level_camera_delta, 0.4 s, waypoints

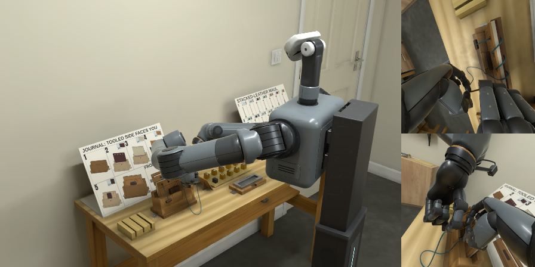R -66 911 1697, -11 92 -38, -91 -25 -33, 0, tips 17 38 108, 24 51 109, 6 45 66, -13 42 59. L -20 915 1676, 47 58 66, 2 -76 65, 0, tips 17 -40 107, 24 -53 108, 6 -44 67, -13 -42 60. Base. Camera 1058, 0 39 92, 100 -1 0

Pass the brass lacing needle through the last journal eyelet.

R500500500500500500509t501490500i501510500m500500506r500499505 L500500500t501499500i500503498m500500500r500500499 B500500500
